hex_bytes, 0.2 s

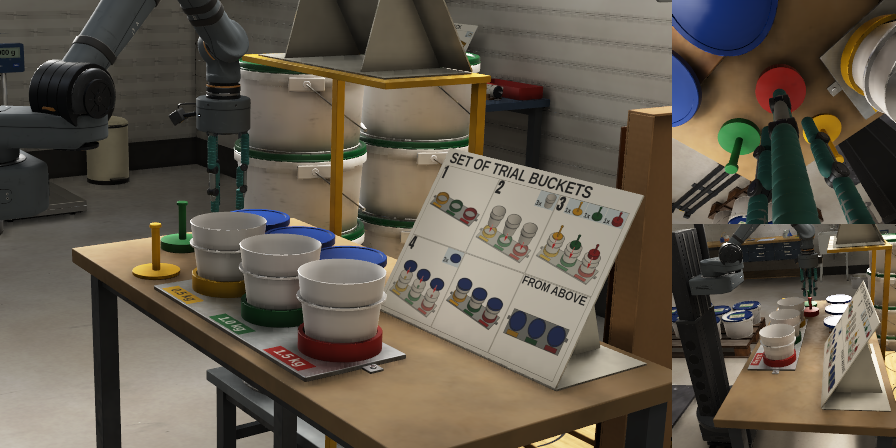R -203 485 2067, 0 100 0, 56 0 -83, 45. Base. Camera 606, 1 25 97, 100 -2 0

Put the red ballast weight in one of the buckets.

80180B8B380480F801A63800800800
